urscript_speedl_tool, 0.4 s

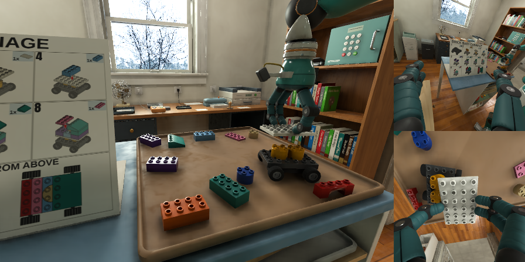R 205 114 393, -2 100 -2, -12 1 99, 53, tips 0 -35 133, 12 34 134, -12 34 134. L -543 -118 -197, 14 19 97, 97 -22 -10, 126, tips 0 75 145, 12 -74 147, -12 -74 147. Base. Head -45 17. Camera 1080, 0 29 96, 100 0 0

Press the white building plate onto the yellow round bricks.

speedl(in_tool([-0.033, -0.110, 0.030, -0.01, 0.02, 0.42]), a=5) # right
rq_move(179) # right
set_thumb([0.000, 0.008, -0.002]) # right
set_index([0.000, -0.005, 0.000]) # right
set_middle([0.000, -0.002, 0.000]) # right
speedl(in_tool([0.000, 0.000, 0.000, 0.00, 0.00, 0.00]), a=5) # left
rq_move(0) # left
set_thumb([0.000, 0.000, 0.000]) # left
set_index([0.000, 0.000, 0.000]) # left
set_middle([0.000, 0.000, 0.000]) # left
set_base([0.000, 0.000, 0.000])
set_head([0.00, 0.00])
